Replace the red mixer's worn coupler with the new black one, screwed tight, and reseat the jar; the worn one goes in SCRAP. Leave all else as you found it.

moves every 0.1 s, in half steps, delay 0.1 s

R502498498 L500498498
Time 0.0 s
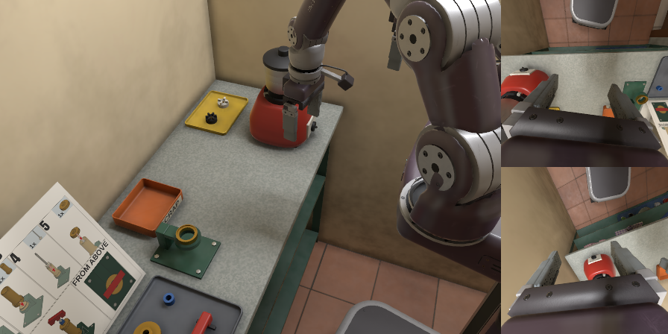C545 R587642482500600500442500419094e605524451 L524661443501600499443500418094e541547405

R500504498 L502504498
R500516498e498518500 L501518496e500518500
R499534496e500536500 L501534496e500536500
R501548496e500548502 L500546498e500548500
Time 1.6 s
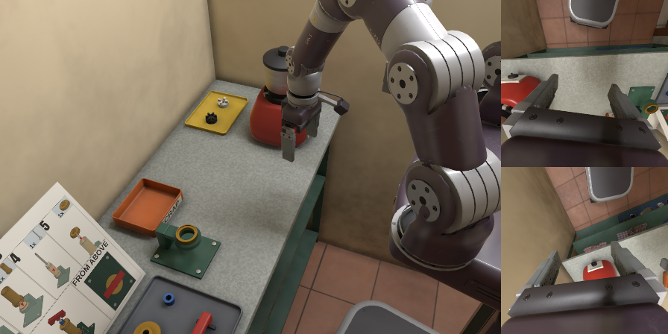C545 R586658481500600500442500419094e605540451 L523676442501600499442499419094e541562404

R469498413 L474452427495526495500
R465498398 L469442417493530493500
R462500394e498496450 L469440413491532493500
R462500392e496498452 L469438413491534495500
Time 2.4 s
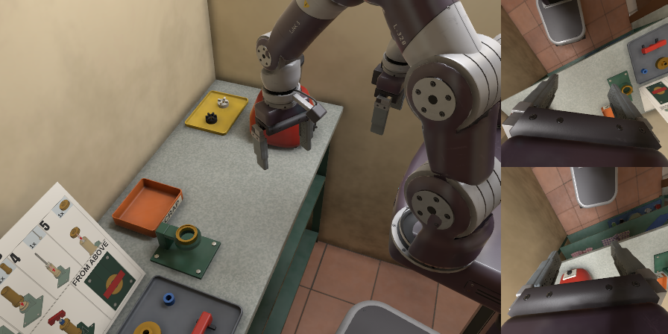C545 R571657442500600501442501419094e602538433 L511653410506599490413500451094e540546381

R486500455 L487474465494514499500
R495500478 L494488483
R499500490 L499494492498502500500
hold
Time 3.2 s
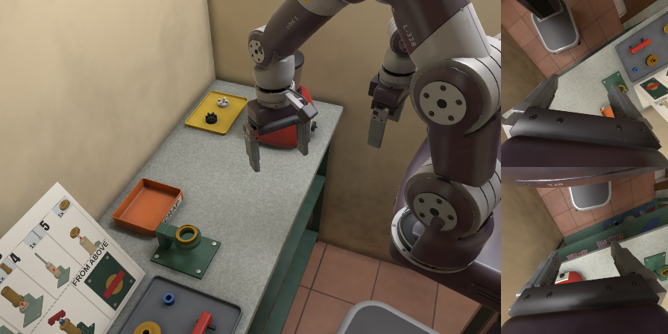C545 R568658434500600500442500419094e600539430 L509648403506599486409500459094e541543376

R504498498 L502498500
hold
hold
L502498498
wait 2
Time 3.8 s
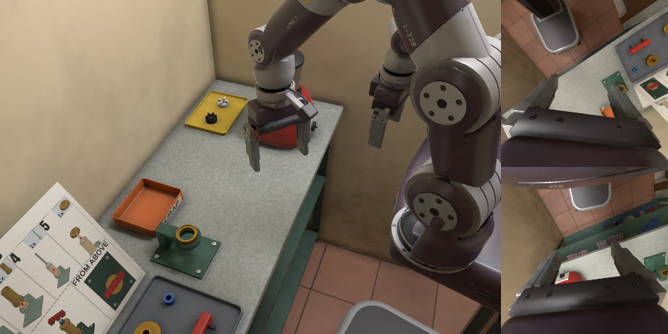C545 R568657433500600500442500419094e601539430 L509648403506599486409500459094e541543376

B502499494
B506497485
B510494473
B514491463
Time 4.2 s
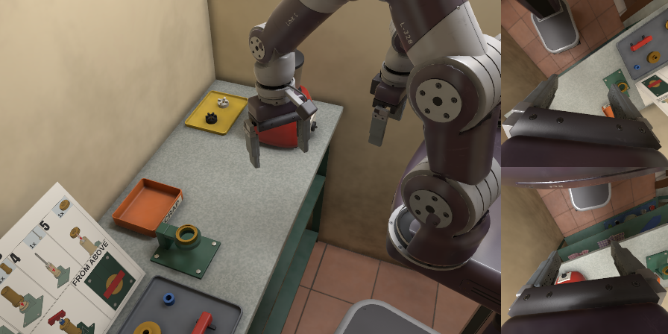C545 R569657435500600500439500420094e601539431 L509648406506599486408500461094e540543378

R501500504500500500500 B519488452
B522486443
B525484434
B526483428
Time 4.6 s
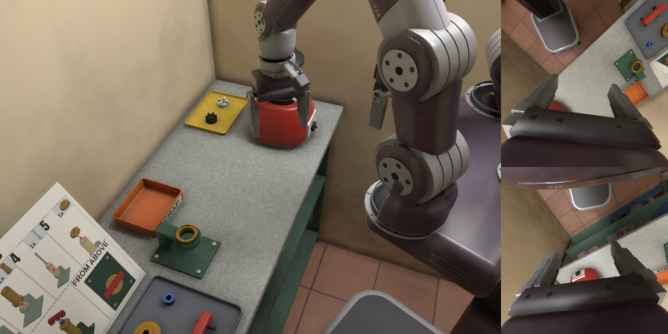C545 R574657449500600500428500430094e605539439 L510648430504599485403500475094e537543394

B528481423
B530480420
B530480419
B530480417
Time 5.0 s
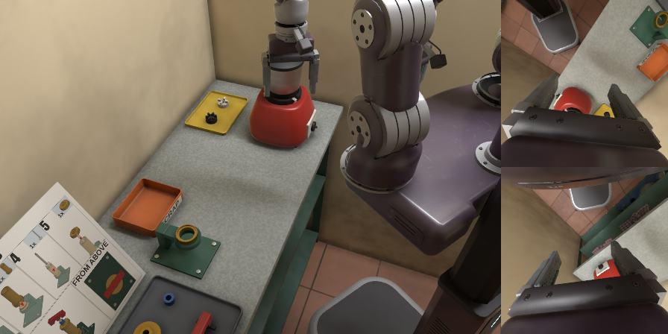C545 R585657468500600500415500448094e613539450 L519648463500599485400500497094e538543422

B530480418
B529481423
B527482426
R502498498 B525483432
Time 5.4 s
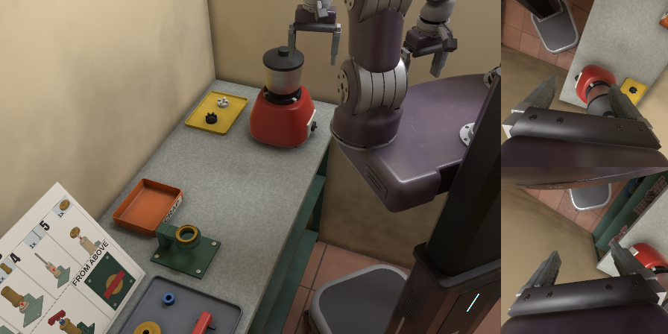C545 R602657484500600500405500469094e624539461 L536648495497599485402500521094e544543451

B522485441
B519488450
B515491460
B511493470
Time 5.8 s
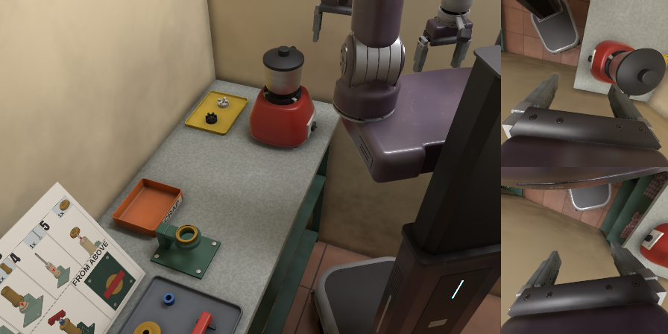C545 R614657493500600500401500484094e635539467 L551648513494599485406500535094e554543471

B507496481
L499498496
hold
hold
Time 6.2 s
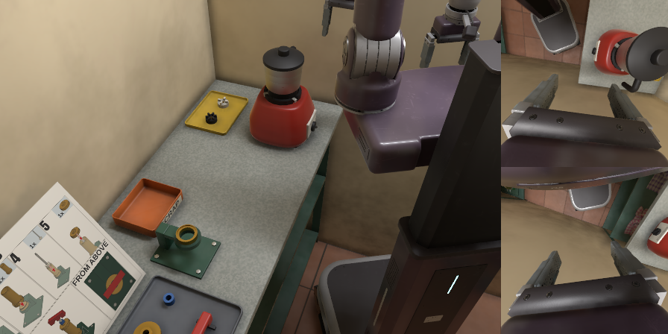C545 R620657496500600500401500490094e638538468 L558648520493599486409500541094e558543477

hold
hold
hold
hold
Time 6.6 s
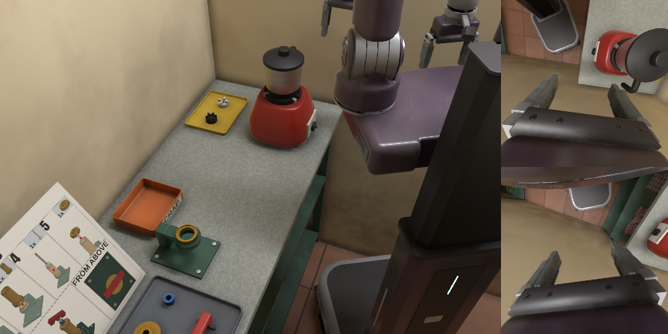C545 R619657495500600500401500489094e638539468 L557648519494599486409500541094e558543477

hold
L498498498
L484502502
L467504506
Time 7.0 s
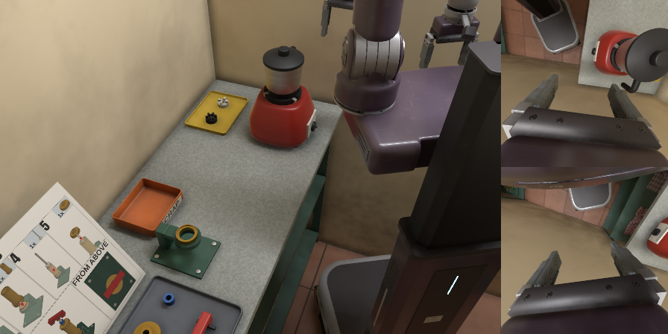C545 R619657495500600500401500489094e638539468 L557648519494599486409500541094e558543477

L443508513
L422512520
L408516524500498502500
L404516524
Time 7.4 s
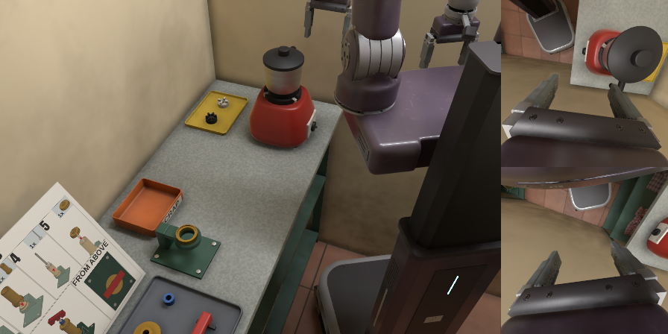C545 R619657495500600500401500489094e638539468 L544650523494599486409501540094e553545480

L408514524
L416512521
L439508514500498502500
L465504507
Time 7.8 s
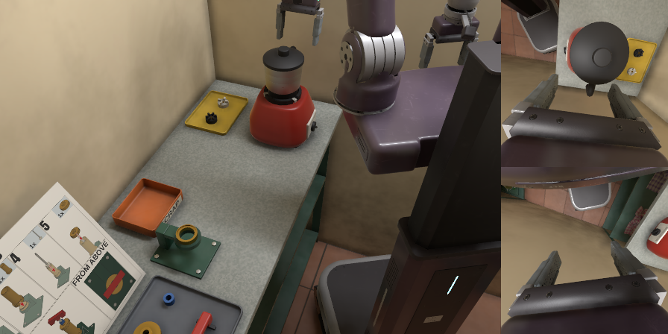C545 R619657495500600500401500489094e638539468 L526654528495599485408501540094e544549486

L484502502
L494500501
L498498500
hold
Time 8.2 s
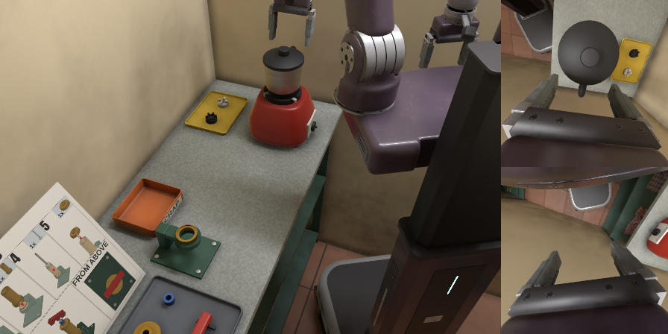C545 R619657495500600500401500489094e638539468 L522654529494599485408500539094e541551488

hold
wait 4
L503498496
hold
hold
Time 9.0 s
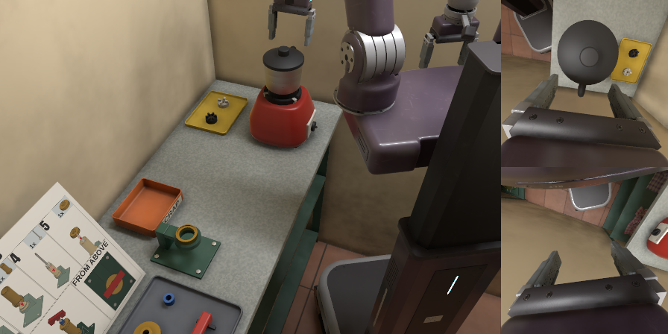C545 R619657495500600500401500489094e638539468 L522654529494599485408500539094e541551488

hold
L504510503502500500497
L507524509502498500487
L507538511500498500500
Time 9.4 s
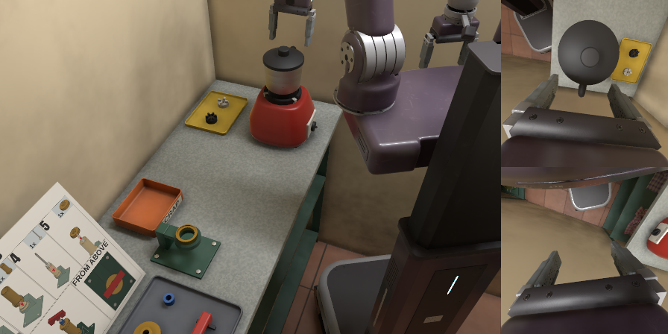C545 R619657495500600500401500489094e638539468 L523655529494599486408500539091e541551488

L507546511500498500482
L505554507
L506566497500500498487
L506582487
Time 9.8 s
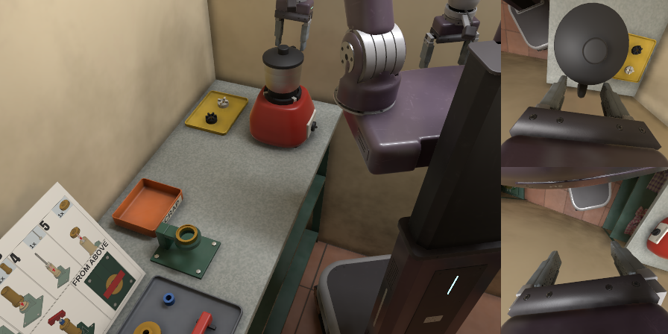C545 R619657495500600500401500489094e638538469 L523661533492599487407497538064e541555493

L496560501501500494493
L498534498
L503518496
L505506495
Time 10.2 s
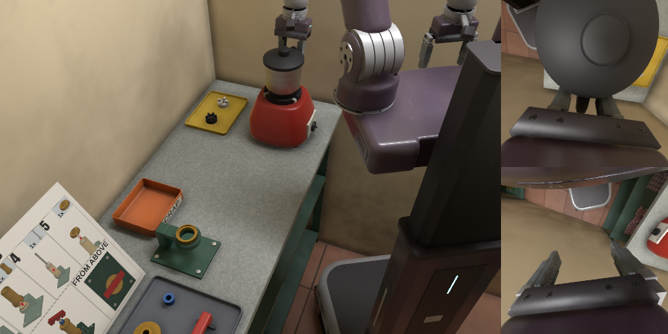C545 R619657496500600500401500489094e638539468 L523675532494599485407500538043e539563498

hold
hold
L500500500500500500460
L500498498500500500460
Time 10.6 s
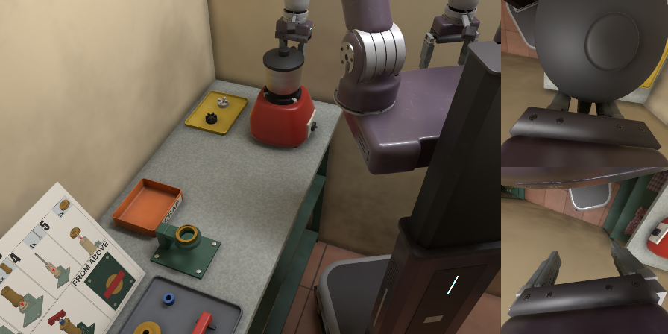C545 R619657495500600500401500489094e638539468 L524676531495599486407500538043e539563499

L502498498500500500462
hold
hold
hold
L501484496
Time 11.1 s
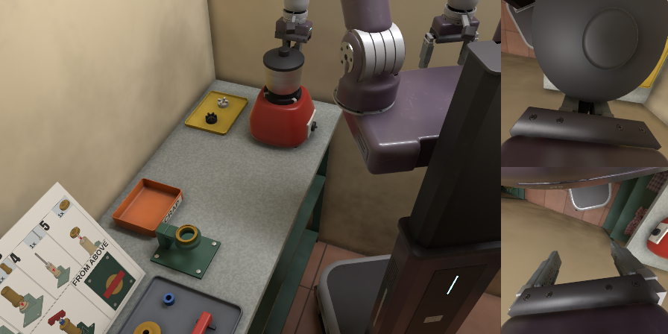C545 R619657495500600500401500489094e638539468 L524676532495599486408500538022e539563499

L501470496
L501452496
L499440494498498502500
L483436480498494502500
